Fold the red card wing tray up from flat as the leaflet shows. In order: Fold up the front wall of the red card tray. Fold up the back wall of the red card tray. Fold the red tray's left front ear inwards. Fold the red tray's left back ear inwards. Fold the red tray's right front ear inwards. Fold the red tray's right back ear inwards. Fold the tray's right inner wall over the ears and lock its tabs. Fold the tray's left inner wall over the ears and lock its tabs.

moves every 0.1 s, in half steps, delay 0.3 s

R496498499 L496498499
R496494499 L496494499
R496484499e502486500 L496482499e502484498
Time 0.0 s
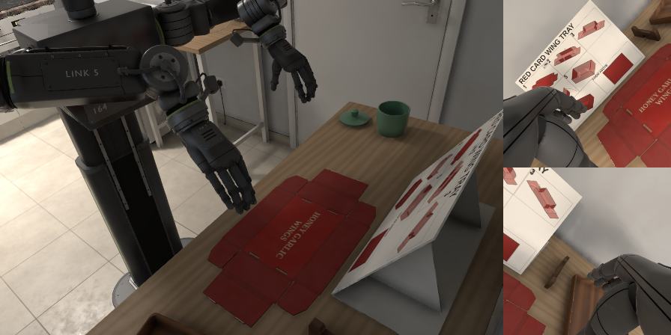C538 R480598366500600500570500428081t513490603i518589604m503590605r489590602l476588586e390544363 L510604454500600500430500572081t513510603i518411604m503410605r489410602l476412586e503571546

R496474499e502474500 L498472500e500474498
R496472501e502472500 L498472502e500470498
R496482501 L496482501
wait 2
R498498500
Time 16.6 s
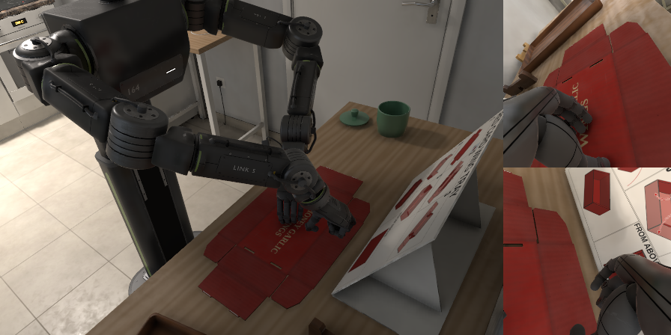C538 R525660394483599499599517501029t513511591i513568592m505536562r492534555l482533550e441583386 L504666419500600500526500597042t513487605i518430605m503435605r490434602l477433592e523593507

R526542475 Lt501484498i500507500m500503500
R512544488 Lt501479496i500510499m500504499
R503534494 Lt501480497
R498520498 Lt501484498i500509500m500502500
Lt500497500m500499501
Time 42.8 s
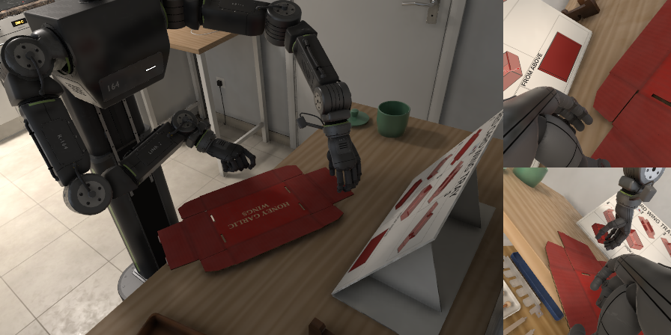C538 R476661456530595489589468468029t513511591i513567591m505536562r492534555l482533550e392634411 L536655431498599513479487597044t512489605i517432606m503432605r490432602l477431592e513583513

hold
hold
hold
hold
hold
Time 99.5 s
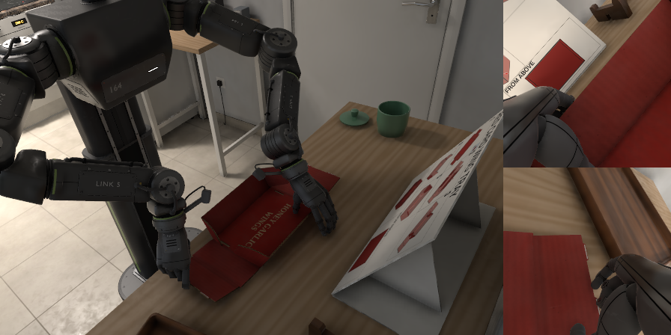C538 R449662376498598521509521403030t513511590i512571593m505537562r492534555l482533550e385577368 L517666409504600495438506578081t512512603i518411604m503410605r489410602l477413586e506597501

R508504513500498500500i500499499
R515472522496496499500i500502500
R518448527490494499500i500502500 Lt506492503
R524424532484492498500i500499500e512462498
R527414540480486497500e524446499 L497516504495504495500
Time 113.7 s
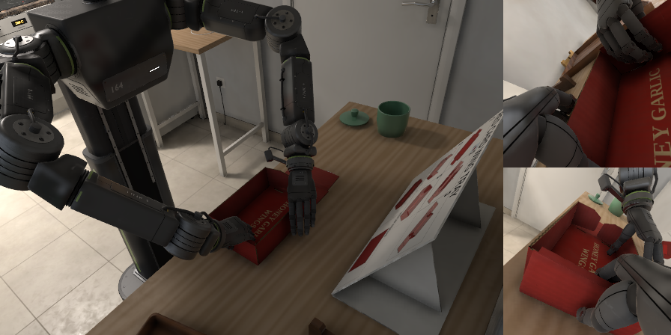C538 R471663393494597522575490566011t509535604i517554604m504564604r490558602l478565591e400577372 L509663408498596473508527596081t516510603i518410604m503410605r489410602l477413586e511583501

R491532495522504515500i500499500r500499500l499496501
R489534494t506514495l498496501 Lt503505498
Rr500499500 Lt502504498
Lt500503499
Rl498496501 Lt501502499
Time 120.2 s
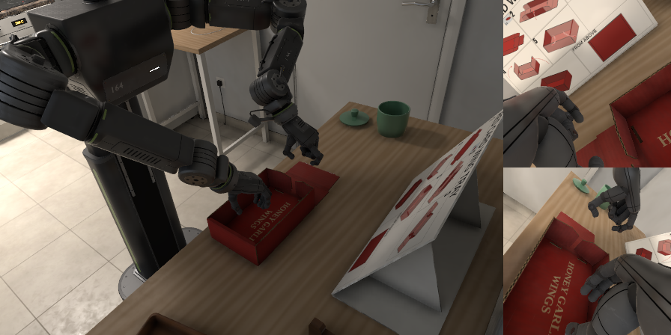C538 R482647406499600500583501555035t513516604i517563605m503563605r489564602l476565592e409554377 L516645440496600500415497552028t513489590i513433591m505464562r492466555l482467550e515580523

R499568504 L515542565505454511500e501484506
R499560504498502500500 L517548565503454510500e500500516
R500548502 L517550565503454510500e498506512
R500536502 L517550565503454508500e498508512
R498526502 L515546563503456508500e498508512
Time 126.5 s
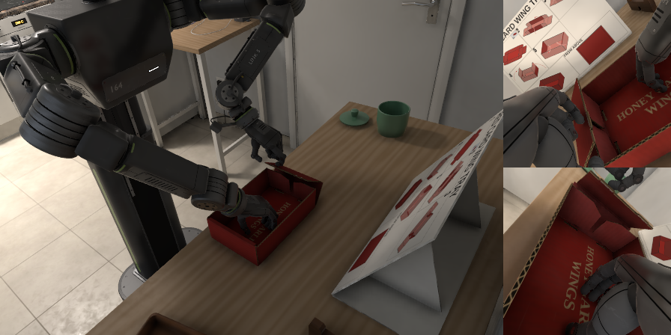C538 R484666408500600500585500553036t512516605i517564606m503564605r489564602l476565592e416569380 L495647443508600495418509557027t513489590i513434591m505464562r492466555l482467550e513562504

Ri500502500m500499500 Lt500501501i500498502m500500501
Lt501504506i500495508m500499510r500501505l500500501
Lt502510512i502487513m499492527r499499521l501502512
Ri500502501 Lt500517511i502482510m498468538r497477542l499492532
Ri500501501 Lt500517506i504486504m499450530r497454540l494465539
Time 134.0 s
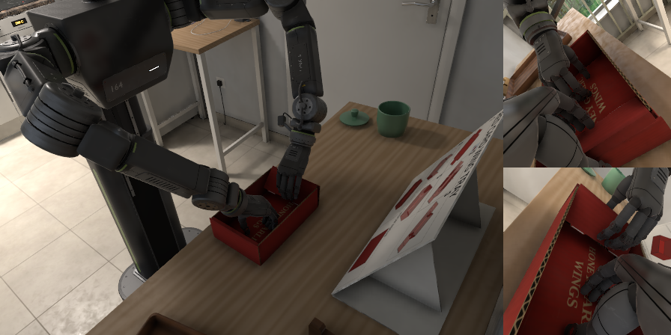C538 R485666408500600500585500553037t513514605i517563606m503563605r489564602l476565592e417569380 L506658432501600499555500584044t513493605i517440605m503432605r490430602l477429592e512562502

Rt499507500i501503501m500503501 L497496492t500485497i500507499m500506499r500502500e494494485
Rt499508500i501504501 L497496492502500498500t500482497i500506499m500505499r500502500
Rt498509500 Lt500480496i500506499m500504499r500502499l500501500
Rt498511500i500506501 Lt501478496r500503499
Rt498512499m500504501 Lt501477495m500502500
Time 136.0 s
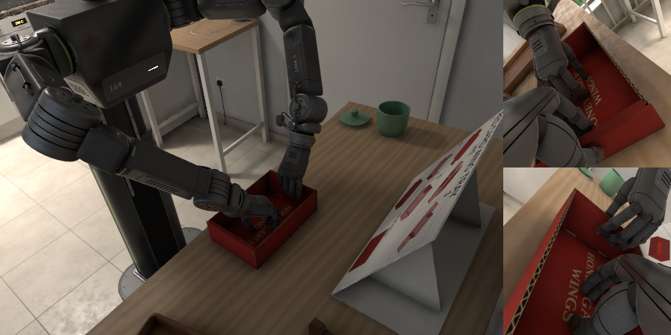C538 R486666408502600501585498552028t513524603i518565605m503565605r489564602l476565592e416571380 L507658431505600507554492584007t512475603i518457605m503454603r490443601l476436592e512563500

R496508499t499491501i500500501 L507524509500500502500e506528513
Rt499492501i500498500 L509528509e504528515
Rt499494501i500497500m500499501e504500503 L510530512r500501500l500502500e504532515
Rt499496501i500496500m500498501 L512532514e504536513
Rt499497501i500496500 L512530514500500500500
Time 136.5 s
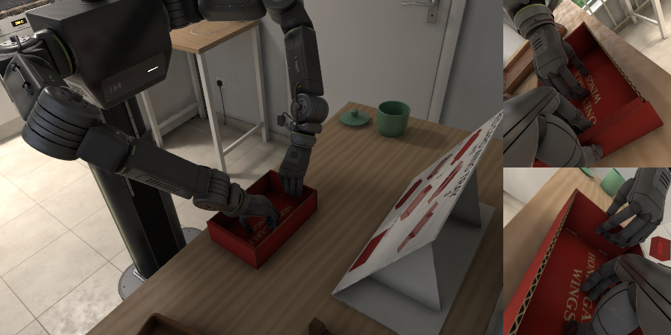C538 R486666408501600500585499553037t514517604i518569606m503565605r489564602l476565592e417571380 L508658432504600506554493584004t512472603i518457606m503454603r490448601l477439592e512565502

R498510500i500497500m500497501 L512532516r500501500l500502500
Rt499499500m500496500 L514532516
L514530516500500500500
Rt499500500m500496500 L514530516t504474487m502510496r500502500l500502500
Rt499500500 L514528516
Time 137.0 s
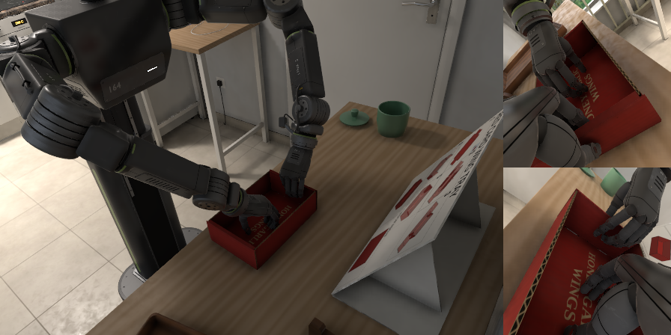C538 R486666408501600500585499553040t513512605i518564606m503566606r489564602l476565592e417570381 L508660432503600504554494584004t512470602i519455606m502452604r490448601l477441592e513569505

Rm500497500
Rt499501499i500499499m500497499 Ll501502500
hold
hold
Rt499500501 L507518509l500502500
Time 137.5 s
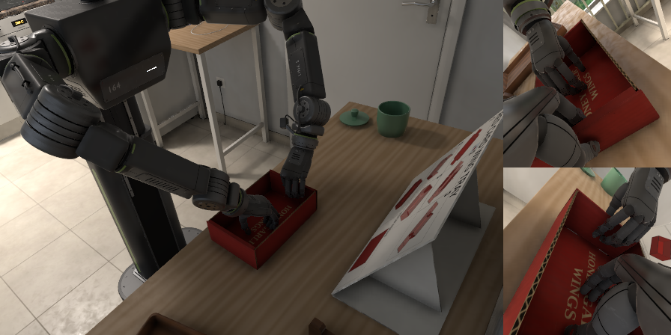C538 R485666408501600500585499553038t513513605i518564606m503564606r489564602l476565592e417570381 L509661433503600503554496584004t512467601i519452607m504450605r489447602l476444592e513570506

Rt499499501m500501500
L501514508502498502500t505478489i497524489m500510496
Rm500502501 L497512510500496516500t504483493i497521491m500508497
L492508513498492528500t504486495i498518493m500507498r500501500l500501500
Rt499496501i499499501 L492508515497494534500t504488496i498515494m500505498
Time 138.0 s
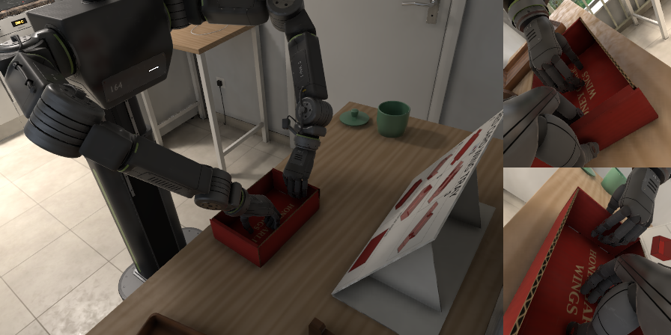C538 R486666408500600500585500553033t512517604i518563605m503561605r489564602l476565592e417570381 L510662434503600504554495584004t511468602i519453607m504451605r489448602l477446592e514571506

Rm500502501 L492510515497498532500t505490497i499513495m500504499
Rm500503500 L494508513498500530500t506491497i501512496m500503499
Rt499497500 L496508512498502530500t506491497i502511496l500501500
Rm500502500 L496510512501502535500t505491498i500509497m500501500
Rt500497500m500500501 L496512512504504539500t504491498
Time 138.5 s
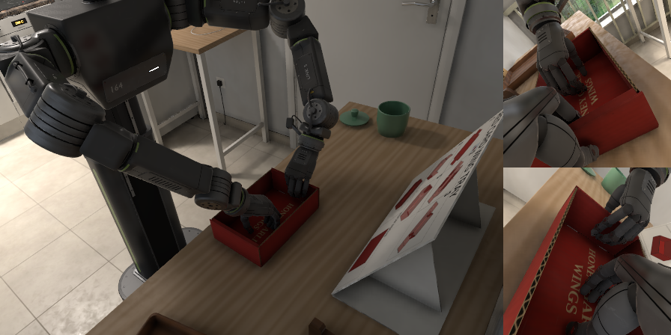C538 R486666408500600500585500553034t512516605i517563605m503562605r489564602l476565592e417569381 L509662435487599502551505586005t509471603i515455606m503452605r489448602l477447592e514577510

Rm500499500 L494516511508506540500t504492498i499508497l500501500
L495516509513506536500
Ri500500499 L495520509i500507498m500502499
Ri500499499 L497522510508500515500l499501500
Li499505498
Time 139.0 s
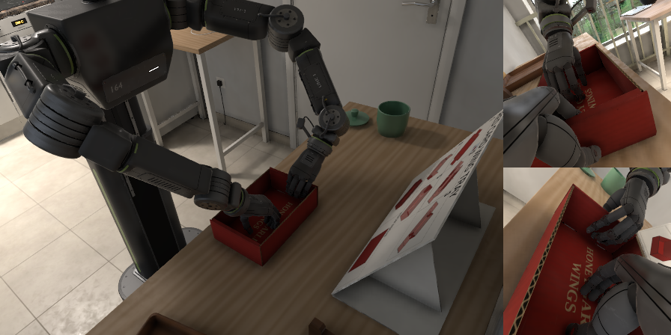C538 R486666408500600500585499553036t512515605i517563606m503564605r489564602l476565592e417570381 L508663436464593504551516585006t510473603i518456606m503453605r489449602l477447592e512585508

Lt503491498i498508497l500501500
Ll500502500
hold
Rt501496501i500500501
hold
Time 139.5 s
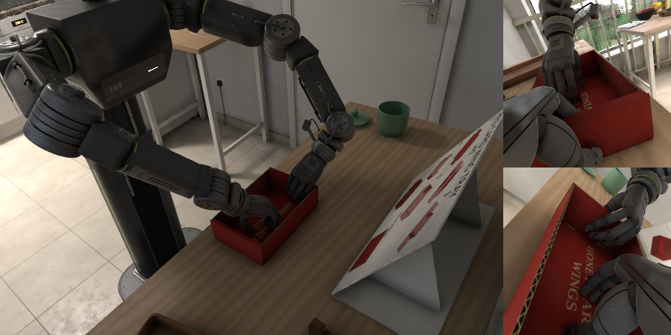C538 R486666408500600500585500553035t512516604i517563605m503563605r489564602l476565592e417569381 L507663436457590509552517584006t510474603i518457606m503455604r489449602l476448592e510589503

L499524510
Rt501496500 L499530510
Ri501501500 L498534512
hold
hold
hold
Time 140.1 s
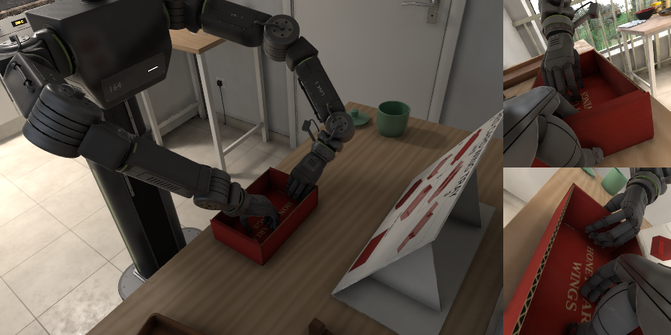C538 R486666408500600500585500553034t512516605i517563606m503563605r489564602l476565592e417570381 L507664436458590508552517584006t511475604i517458605m503455604r489449602l476449592e510589503

hold
R504502501500500500500
hold
Rt500498500
hold
R504502501
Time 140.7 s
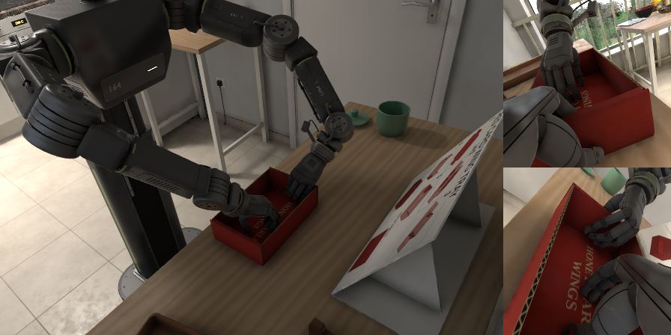C538 R486666408501600500585500552036t513514604i518563605m503563605r489564602l476565592e417570381 L507664436459591507553517583006t512475604i517458605m503455604r489449602l476449592e509589503

Rt499500501
hold
R502502500i499501500
Rt499500500m500501500l500501500 Ll501501500
R500504500t499498500i500502500m500503500r500502500l500503500 L498518512505496505500t501495499i500504499
R496508501i500502500 L499504510503494492500t500501500i500499500l500499500
R496510501500500502500t499497499r500502500 L499492508501492480500m500499500r500499500
L499484506500492470500t500502500i500499500m500498500r500498500l500497500
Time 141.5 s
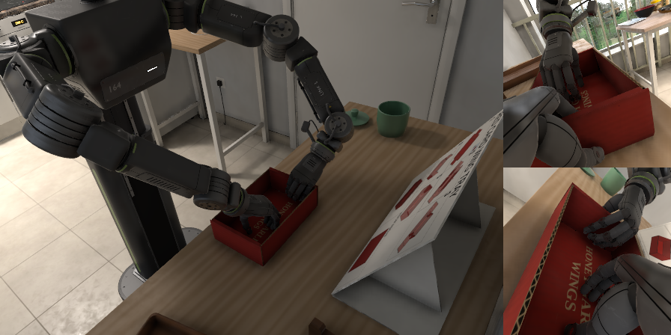C538 R486666408501600500585500552037t513514605i518564605m503563605r489564602l476565592e417570381 L507664436459591507553517583006t512475604i517458605m503455604r489449602l476449592e510589503

Rt498497500 L500480502499492464500t500502500i500497500m500497500r500497500l500497500
Rt498498500 L500478498500494460500t500504500i499496500m500496500r500496500l500496500
L498470498497496461500t500509501i500486499m500489501r500491500l501491500
L498454498493498465500t500511501i500476497m500486501r500489501l500490500
L498428500490500474500t500507500i501481497r500492501l501492500
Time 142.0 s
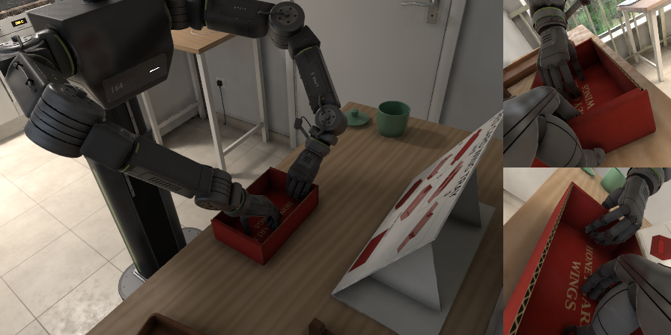C538 R486666408500600500585500552041t513512604i518565605m503566605r489566602l477568592e417569381 L508664436472596507552509585010t513477604i517456606m503453604r489447602l475447592e513581509

Ri501501500 L498406502490500482500t500501499i501492499r500498500
R494488499 L499400520494498489500t500498500i501501501m500498500
R494454499 L501410551497496493500t500497500e503444577
R496412499t500500501m500499501 L503420577498494498500t500498500e502472609
R495380503t501501500 L504428596500494500500t500499500e498492629
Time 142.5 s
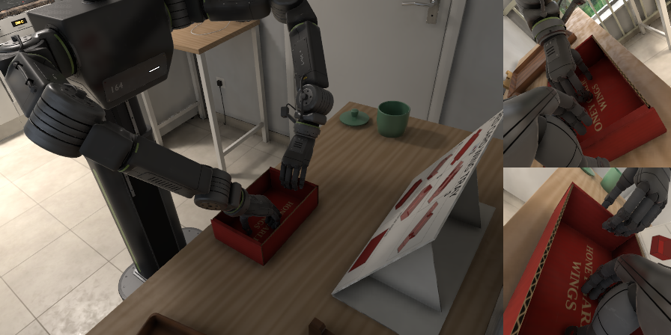C538 R486666408500600500585500552041t512512604i517566605m503566605r489566602l477568592e417569381 L509654435496600502551500586038t512487605i517435604m503438605r489436602l476436592e515565513

R477380495i500499500 L506430602500492502500e489504634
R445404478500504500500m500500499 L508432600502492500500e481508629
R417426462500508500500 L505446579502494500500
R400440451502510500500e400446465 L501466547
R394446448502510500500e380466461
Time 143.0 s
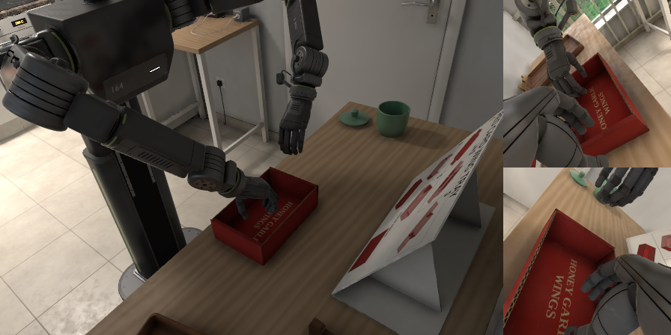C538 R486652408500600500585500552042t512512605i518566605m503566606r489566602l477568592e414554380 L510637447500600499548500588035t513485604i518437605m503437605r489437602l476435592e514557534

R394448448502510502500e364484460
R394448450502510502500e352500465
R396446453500510502500e342514471
R415456461
R447474478
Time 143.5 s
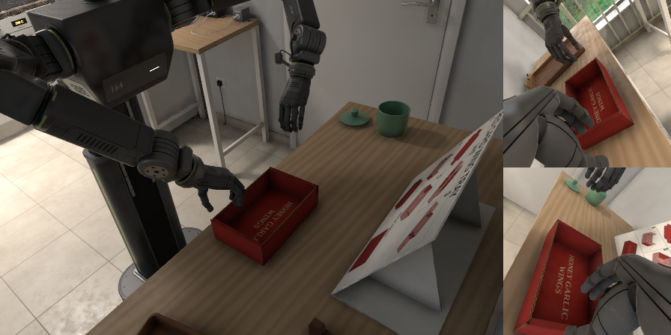C538 R467636399501600500588499547041t512512604i518566605m503566605r489566602l477568592e393542374 L511628459500600500545500589035t513485604i518437605m503437605r489437602l476435592e512557547

hold
hold
hold
hold
hold
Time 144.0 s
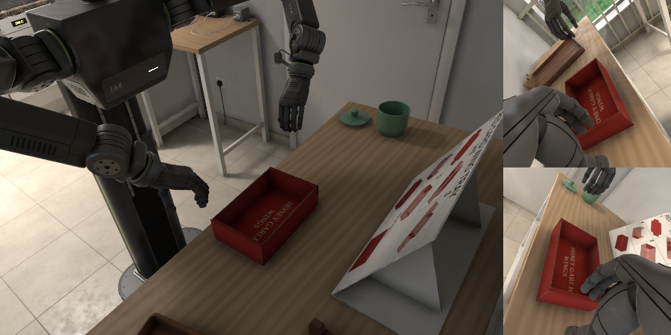C538 R452628392500600500590500543041t512512604i518566605m503566605r489566602l477568592e370544370 L510628459500600500545500589035t513485604i518437605m503437605r489437602l476435592e512557547

hold
R496498499 L495498503
R496500499
hold
hold
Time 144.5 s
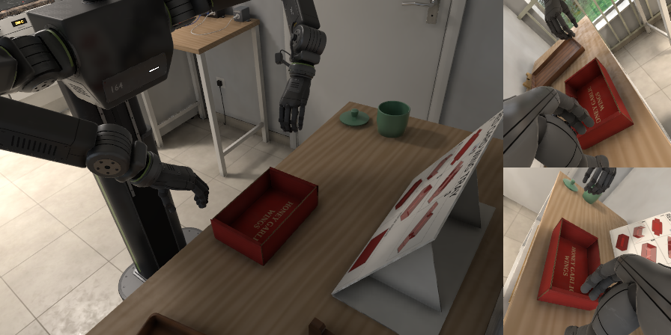C538 R452628392500600500590500543041t512512604i518566605m503566605r489566602l477568592e370544370 L511628459500600500545500589035t513485604i518437605m503437605r489437602l476435592e512557547

hold
R498498502
hold
L498500502
hold
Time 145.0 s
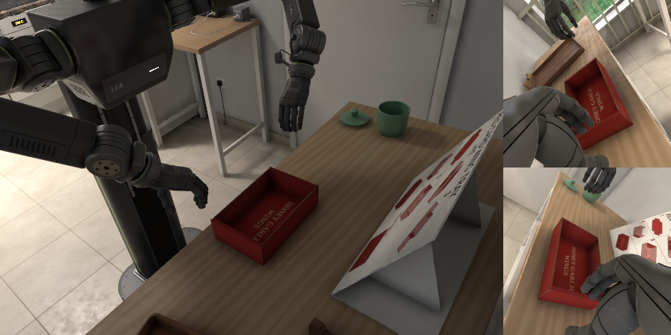C538 R451628391500600500590500543041t512512604i518566605m503566605r489566602l477568592e370544370 L510628460500600500545500589035t513485604i518437605m503437605r489437602l476435592e512557547

hold
hold
L498498502
hold
hold
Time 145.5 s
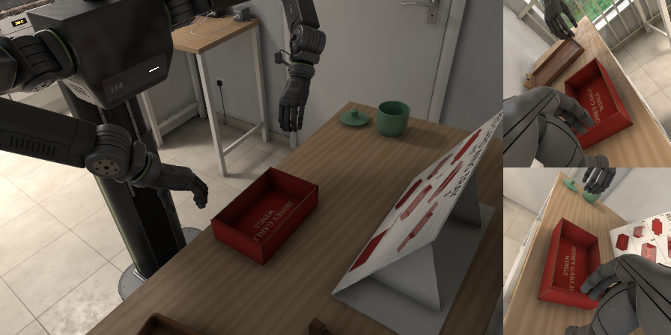C538 R451628391500600500590500543041t512512604i518566605m503566605r489566602l477568592e370544370 L510628460500600500545500589035t513485604i518437605m503437605r489437602l476435592e512557547

done
